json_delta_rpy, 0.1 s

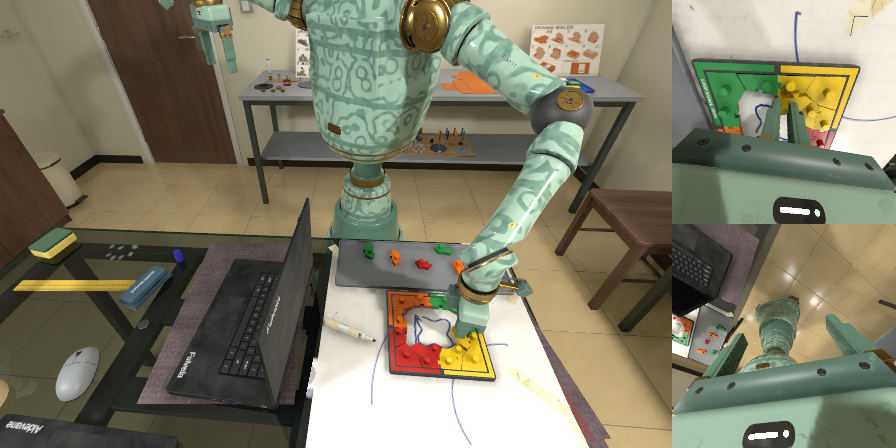R 386 -144 1207, 0 0 -100, 0 -100 0, 110. L 291 572 785, 1 0 -100, 83 55 1, 11. Base. Camera 734 708 1390, -49 -60 -63, -76 65 -3

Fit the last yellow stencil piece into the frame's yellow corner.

{"left": {"position": {"x": 0.2, "y": 0.1, "z": -1.7}, "rotation": {"roll": 0.0, "pitch": 0.0, "yaw": 0.3}, "grip": 0.06}}
